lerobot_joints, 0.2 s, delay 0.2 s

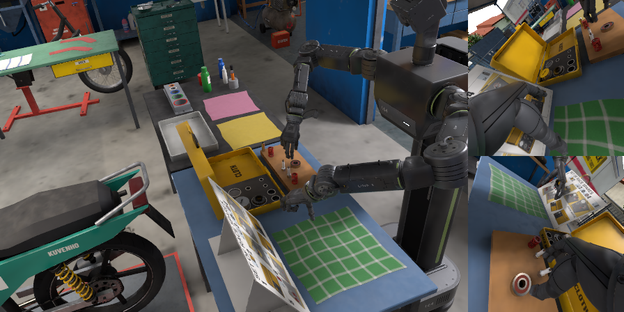R joints 84 72 -104 128 63 -39 20, 429 -197 100, 1 0 -100, 71 70 1, 52, tips 13 7 105, 20 72 105, 5 72 105, -9 34 55, -18 33 50. L joints 98 44 -115 91 107 -33 -18, 576 142 126, 2 -2 -100, -57 82 -2, 81, tips 13 9 104, 20 -88 105, 6 -88 105, -8 -34 56, -18 -33 51. Torso joints 715. Base. Camera 968 960 993, -20 -80 -57, -94 32 -12
{"right_j1.pos": 84.1, "right_j2.pos": 72.2, "right_j3.pos": -104.1, "right_j4.pos": 127.5, "right_j5.pos": 63.1, "right_j6.pos": -39.5, "right_j7.pos": 20.0, "right_grip.pos": 65, "right_thumb_x.pos": 12.8, "right_thumb_y.pos": 7.0, "right_thumb_z.pos": 104.6, "right_index_x.pos": 19.8, "right_index_y.pos": 72.2, "right_index_z.pos": 105.1, "right_middle_x.pos": 5.3, "right_middle_y.pos": 72.0, "right_middle_z.pos": 105.4, "right_ring_x.pos": -8.7, "right_ring_y.pos": 33.8, "right_ring_z.pos": 55.3, "right_little_x.pos": -17.6, "right_little_y.pos": 32.7, "right_little_z.pos": 49.9, "left_j1.pos": 97.9, "left_j2.pos": 44.0, "left_j3.pos": -115.1, "left_j4.pos": 90.8, "left_j5.pos": 106.9, "left_j6.pos": -32.9, "left_j7.pos": -17.9, "left_grip.pos": 100, "left_thumb_x.pos": 12.6, "left_thumb_y.pos": 9.0, "left_thumb_z.pos": 103.7, "left_index_x.pos": 20.4, "left_index_y.pos": -87.8, "left_index_z.pos": 104.8, "left_middle_x.pos": 5.5, "left_middle_y.pos": -87.7, "left_middle_z.pos": 105.0, "left_ring_x.pos": -8.3, "left_ring_y.pos": -33.7, "left_ring_z.pos": 55.7, "left_little_x.pos": -18.2, "left_little_y.pos": -32.6, "left_little_z.pos": 50.5, "t1.pos": 714.8, "forward.pos": 0.0, "left.pos": 0.0, "turn_left.pos": 0.0}

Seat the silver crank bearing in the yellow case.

{"right_j1.pos": 78.6, "right_j2.pos": 73.2, "right_j3.pos": -105.6, "right_j4.pos": 126.7, "right_j5.pos": 57.0, "right_j6.pos": -35.3, "right_j7.pos": 21.1, "right_grip.pos": 66, "right_thumb_x.pos": 12.8, "right_thumb_y.pos": 6.8, "right_thumb_z.pos": 104.6, "right_index_x.pos": 19.8, "right_index_y.pos": 72.5, "right_index_z.pos": 105.6, "right_middle_x.pos": 5.3, "right_middle_y.pos": 72.6, "right_middle_z.pos": 105.4, "right_ring_x.pos": -8.8, "right_ring_y.pos": 33.9, "right_ring_z.pos": 55.3, "right_little_x.pos": -17.3, "right_little_y.pos": 32.8, "right_little_z.pos": 50.0, "left_j1.pos": 97.9, "left_j2.pos": 44.0, "left_j3.pos": -115.1, "left_j4.pos": 90.8, "left_j5.pos": 106.8, "left_j6.pos": -32.9, "left_j7.pos": -17.8, "left_grip.pos": 100, "left_thumb_x.pos": 12.6, "left_thumb_y.pos": 9.1, "left_thumb_z.pos": 104.0, "left_index_x.pos": 20.4, "left_index_y.pos": -87.2, "left_index_z.pos": 105.2, "left_middle_x.pos": 5.6, "left_middle_y.pos": -87.9, "left_middle_z.pos": 104.9, "left_ring_x.pos": -8.0, "left_ring_y.pos": -33.8, "left_ring_z.pos": 55.9, "left_little_x.pos": -17.6, "left_little_y.pos": -32.6, "left_little_z.pos": 51.0, "t1.pos": 715.2, "forward.pos": -0.2, "left.pos": -0.1, "turn_left.pos": 0.0}
